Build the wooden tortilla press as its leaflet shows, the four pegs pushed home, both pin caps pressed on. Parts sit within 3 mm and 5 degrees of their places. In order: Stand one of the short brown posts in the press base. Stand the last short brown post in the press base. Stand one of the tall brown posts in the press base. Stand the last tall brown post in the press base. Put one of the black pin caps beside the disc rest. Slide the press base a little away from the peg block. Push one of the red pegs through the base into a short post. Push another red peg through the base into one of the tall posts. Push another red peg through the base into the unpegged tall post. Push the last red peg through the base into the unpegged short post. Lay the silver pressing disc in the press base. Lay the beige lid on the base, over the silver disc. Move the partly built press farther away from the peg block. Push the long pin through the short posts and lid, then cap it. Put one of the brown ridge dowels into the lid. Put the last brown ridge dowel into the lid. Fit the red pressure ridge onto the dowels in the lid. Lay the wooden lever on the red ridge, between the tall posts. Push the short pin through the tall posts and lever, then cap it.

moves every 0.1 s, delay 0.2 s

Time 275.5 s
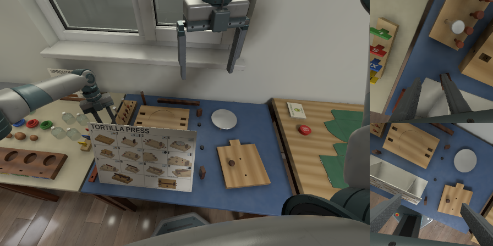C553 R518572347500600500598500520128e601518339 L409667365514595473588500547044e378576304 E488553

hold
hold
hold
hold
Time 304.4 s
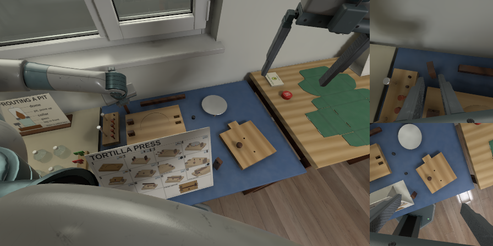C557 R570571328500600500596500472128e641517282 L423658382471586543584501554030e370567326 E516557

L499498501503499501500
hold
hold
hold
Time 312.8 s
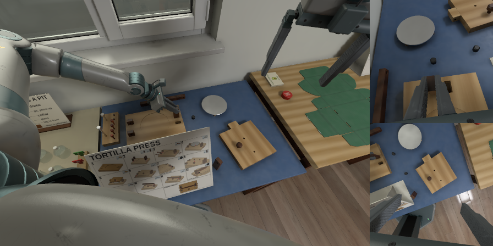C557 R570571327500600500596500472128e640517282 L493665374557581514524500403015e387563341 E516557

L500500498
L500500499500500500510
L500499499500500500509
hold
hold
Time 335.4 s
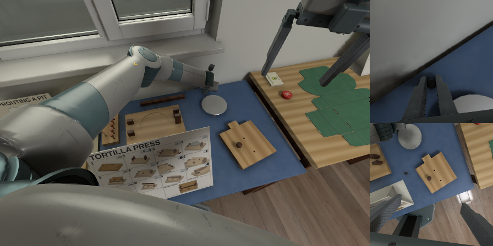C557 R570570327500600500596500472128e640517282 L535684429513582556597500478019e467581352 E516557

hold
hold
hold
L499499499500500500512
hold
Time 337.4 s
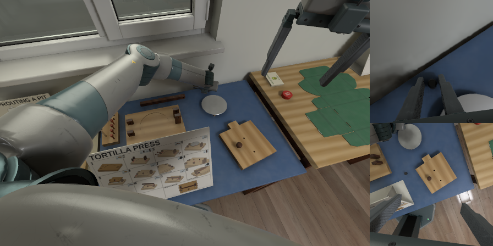C558 R570570327500600500596500472128e640517282 L535682427513582556597500478031e464578354 E516557

R488511506500504500486 L476468467494507506500e470462511
R478522512499508499500 L468466465492510508500e466456510
R470532517499511499488 L461465464490512509540e463455508
R462539521499513500500 L456465464490513509540e457455504
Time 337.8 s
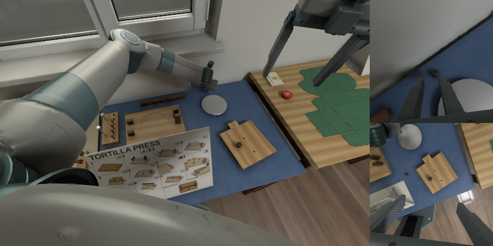C557 R568573329500600499595500469109e638518285 L529671418512584552596504472031e452565358 E516557

R459543523499515500488 L453467464490514509540e456458502
R458544523499515500500 L451470464490515508526e451470498
R458546523500516500489 L449475464490515508519e446479494
R458545523500515500500 L447479465491516507500
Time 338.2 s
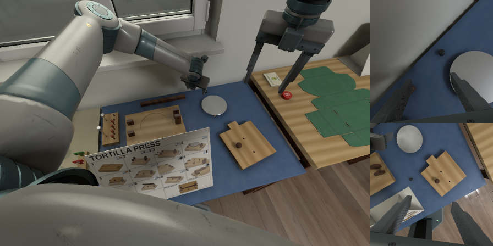C557 R555588336500600497589498454085e627524298 L514660406510590542589510456095e436551359 E516557

R458545523500516500497 L445484465491516507500
R458545522500516499500 L444490465492516506500e444491485
R458545522501516499500 L443495464492516506500e445500483
R458545522501516499500 L442500464492517506500
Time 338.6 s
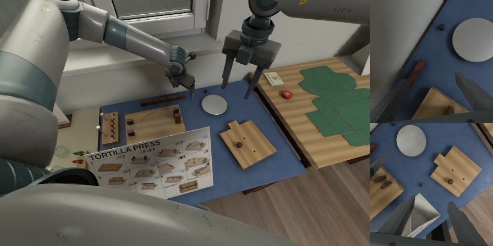C558 R541603345500600495578497438071e613531310 L496652394510595530578512438101e416544354 E516557

R458545522501516500500 L443502464492517505500e448506478
R459546521501516500500 L444505464492516505500e448511475
R459546520502516500500 L445508463493515505500e451509474
R458545520502517500500 L446510463493515505500e456507474
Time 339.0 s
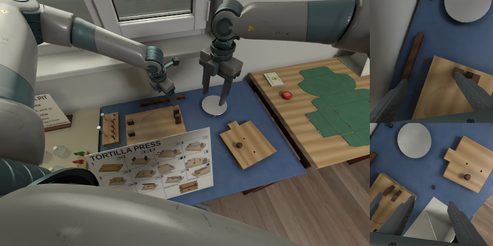C558 R526621353501600495564495424071e598542319 L475653381509598520563510423101e396546346 E516557

R458545519503517500500 L446511463494515505500e456513471
R458547518503517500500 L446514463493516505500
R458546518503516500500 L447516463493516504500
R459544517503516500500 L450515465494515504500
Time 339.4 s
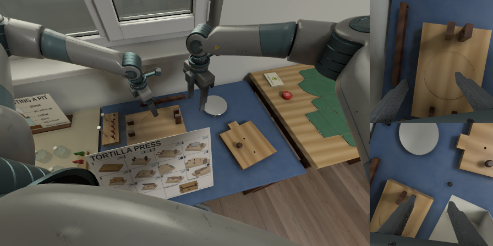C558 R511638360501600496547496412071e581553324 L456657369506599511546507412101e379550336 E516557

R463541515503515501500 L455516467494513504500e470514471
R471532511503512501500 L464513473495510504500
R480522508503508501500 L475509481496507503500
R489511505 L487504490498504502500
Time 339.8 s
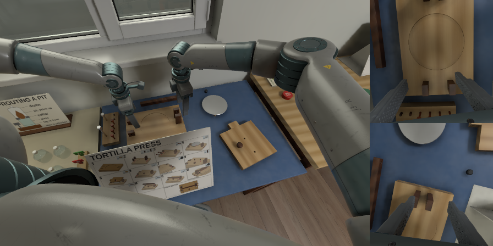C558 R497652366501600498530498405071e566563325 L438662357503600502529501404101e368553325 E516557

R496504502502502500500
L499500498
hold
R501499499
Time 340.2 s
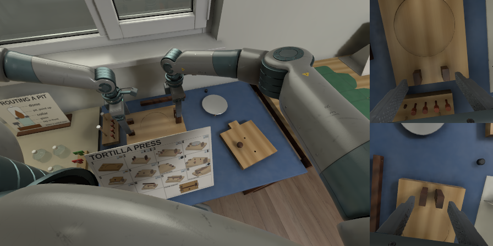C558 R492657368500600500524500403071e562565325 L433664354501600500525499403101e366554323 E516557

hold
hold
R501499498 L502499499
R502498497 L503499499
hold
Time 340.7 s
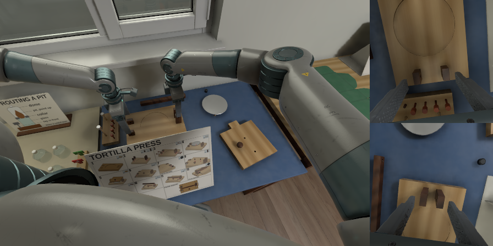C558 R493657368501600500524500403071e562565325 L433664354500600500525499403101e366554323 E516557

hold
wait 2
R500502499 L500500499
R500507499 L501503499
R501514499500500501500 L501507499501501500500
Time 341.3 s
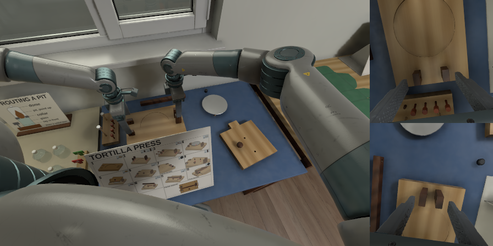C558 R493656368501600500524500403071e562565325 L434664354500600500525499403101e367554323 E516557

R501519499 L501511499
R502523500 L500514499
R501525499 L500516499
R500526499500500500500 L501516499
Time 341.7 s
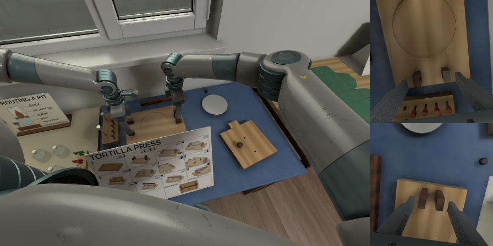C557 R493662368500600500524500403071e562569324 L434667354501600500524500403101e367555324 E516557

R501524499 L501515498
R501519499 L501512499
R501513499 L500508499
R500507498 L501504499
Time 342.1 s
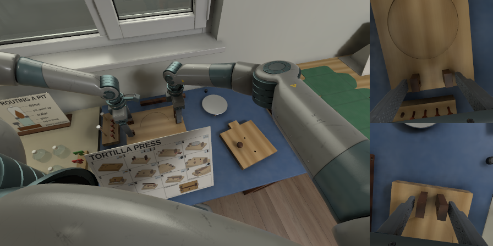C558 R493671368500600499524499403071e559575323 L434673354500600500524500403101e369558326 E516557

R500503498
hold
L500499499
R501499499500500500460 L500499499500500501460
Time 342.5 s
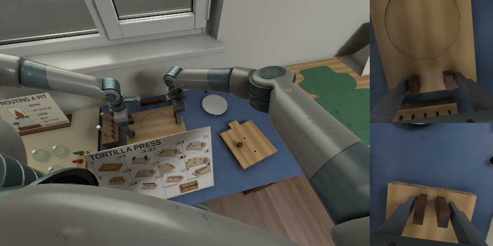C558 R493674368500600500524500403071e559576323 L434675354501600500524500403101e369559326 E516557

R501499499500500500460 L500499499500500501460
R501499499500500500460 L501499499500500500460
R501499499500500500460 L501499499500500500460
R501499499500500500460 L501499499500500500460
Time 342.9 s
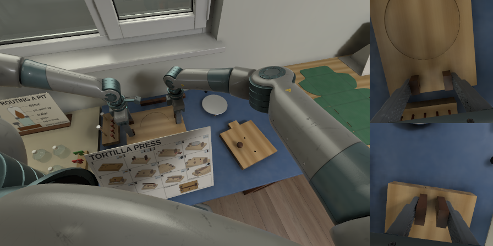C557 R493674368500600499524499403051e559577323 L434675354500600500524500403082e370559326 E516557

R501499499500500500460
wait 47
R503499498 L503500498
R505499496 L505500496
R510500493 L510500493
R515500490 L515500490
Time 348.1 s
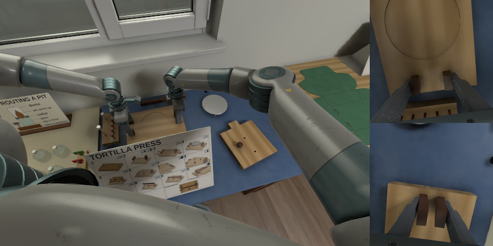C558 R493674368500600499524499403051e559576323 L434675354500600500524500403082e370559326 E516557

R520500488 L520500487
R522500487e518495500 L522500486e513502510
R521500487 L521500486
R521500487 L521500486
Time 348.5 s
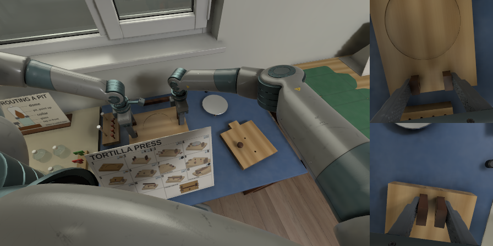C558 R498674365499600500524500403051e566575323 L439675351499600501524501403082e373560329 E516557

R521500486 L521500486
R521500486 L521500486
R520500487 L520500487
R518500489 L519500488
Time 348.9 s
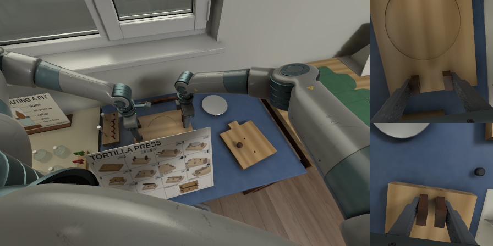C558 R505675361499600500524500403051e574574322 L446676347499600501524501403082e377562333 E516557

R515500491 L515500490
R511500492 L511500492
L507500494
hold
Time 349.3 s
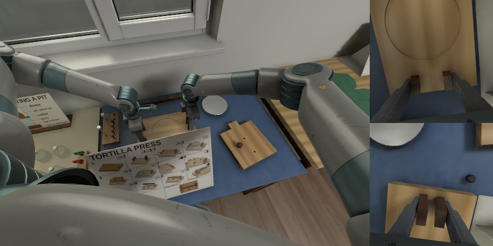C558 R509675359499600500524500403051e579573322 L450676344499600501524501403082e380563335 E516557

R503500497
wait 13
R501499498500500500500 L502500498500500500500
R500499499500500500520 L500499498500500500519
L500499499
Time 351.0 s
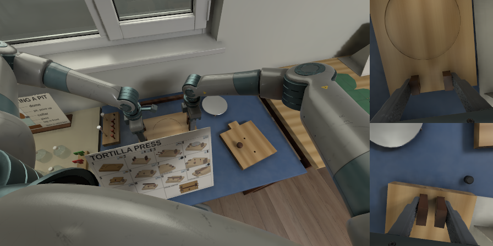C558 R510675358499600500524500403051e580573322 L451676344499600501524501403082e380563335 E516557

hold
hold
L500499499
hold
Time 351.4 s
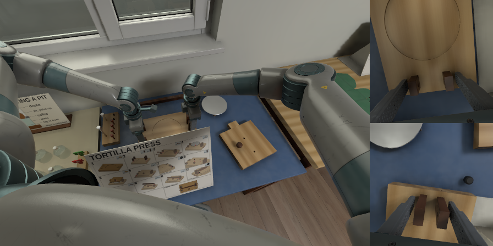C557 R510675358499600500524500403071e579573322 L450676344499600501524501403101e379563335 E516557

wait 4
R500499499
hold
hold
R500493498 L501494499
R500486498 L501488499
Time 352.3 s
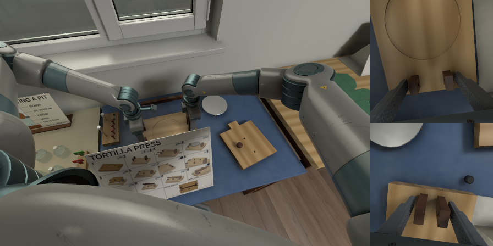C558 R509675358499600500524500403071e579573322 L451676344499600501524501403101e379563335 E516557

R501475499 L500477499
R500467499 L499468499e492482496
R498462499501502501500 L496457499e490477493
R493462497502504502500 L493450499e485472489
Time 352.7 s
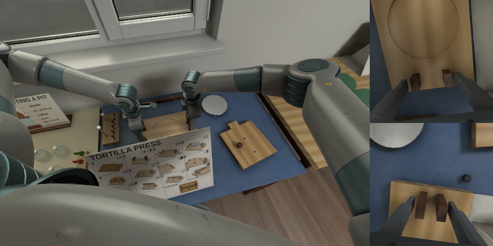C558 R509668358499600500524500403071e581569322 L450669344500600501524501403101e377560334 E516557

R485467496503508504500 L489445498
R476473495504512506500 L486443497500500501500
R469478495505516508500 L484441497
R464481495505518510460 L483441498
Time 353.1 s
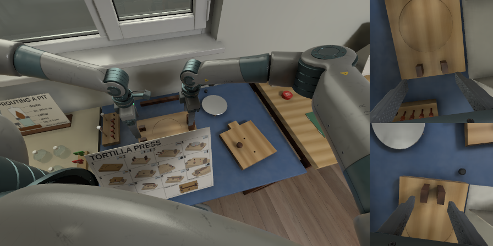C557 R504656358495600504515504401071e582562323 L447651344500600501524501403101e370550328 E516557

R462482494505519510460 L483440498
R462482494506519510460 L483440498
R462482495506519510485 L483440497e483483476
R465483495505517509500 L483441497e485485478
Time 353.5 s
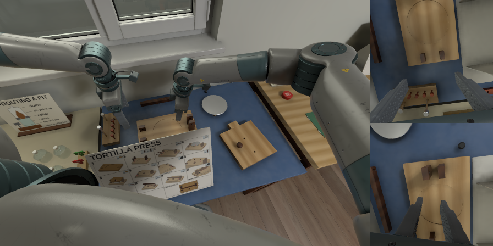C557 R491650356486598512492511401029e580561324 L441630343499600502524502403101e362544318 E516557

R472486496503513508500 L484444497e487486480
R481489497502509506500 L485448498
R490494498502505503500 L489459499
R496497498 L492471499
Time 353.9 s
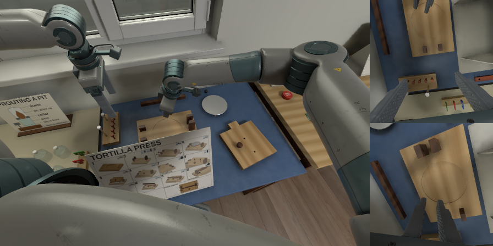C557 R481645355479596520473514405023e576561325 L435610343499600502524502403101e357539310 E516557

L496484499
hold
L500497499500500500500
hold
